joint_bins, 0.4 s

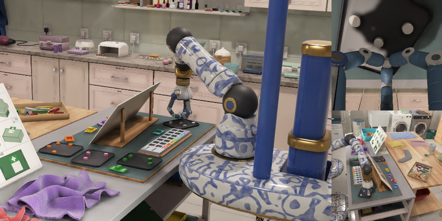R joints 20 57 -50 80 46 64 -47, 422 -412 32, 0 1 -100, 86 -51 -1, 9, tips 0 -13 131, 11 6 131, -11 6 131. Torso joints 484. Base. Camera -312 1440 608, 39 -88 -26, -91 -41 4

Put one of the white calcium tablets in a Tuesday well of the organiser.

78 95 112 190 125 110 130 0 128 128 128 128 128 128 128 128 128 128 128 128 128
